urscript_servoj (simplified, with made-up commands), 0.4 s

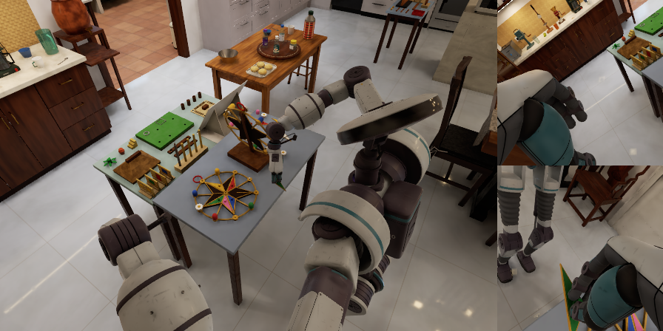R joints 106 56 -118 116 113 -56 -77, 474 -187 954, 6 -9 -99, -53 84 -11, 1, tips 22 46 153, 34 67 155, 9 68 154. L joints 77 108 -46 118 96 -66 15, 463 582 1334, 3 1 -100, -100 0 -3, 50, tips 21 -23 153, 34 -93 155, 9 -93 155. Torso joints 548. Base. Camera -61 690 2085, 44 -54 -71, -79 -62 -2
right: servoj([1.8471, 0.9773, -2.0583, 2.0296, 1.9743, -0.9696, -1.3407])
right: rq_move(253)
right: set_thumb([0.022, 0.046, 0.153])
right: set_index([0.034, 0.067, 0.155])
right: set_middle([0.009, 0.068, 0.154])
left: servoj([1.3440, 1.8874, -0.8076, 2.0518, 1.6806, -1.1591, 0.2652])
left: rq_move(148)
left: set_thumb([0.021, -0.023, 0.153])
left: set_index([0.034, -0.093, 0.155])
left: set_middle([0.009, -0.093, 0.155])
set_torso([0.548])
set_base([0.000, 0.000, 0.0000])

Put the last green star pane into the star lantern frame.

right: servoj([1.7811, 0.6509, -1.9890, 1.8009, 2.0644, -1.2003, -1.7381])
right: rq_move(255)
right: set_thumb([0.023, 0.056, 0.150])
right: set_index([0.032, 0.061, 0.153])
right: set_middle([0.009, 0.064, 0.152])
left: servoj([1.3434, 1.8865, -0.8103, 2.0507, 1.6806, -1.1558, 0.2646])
left: rq_move(147)
left: set_thumb([0.021, -0.022, 0.153])
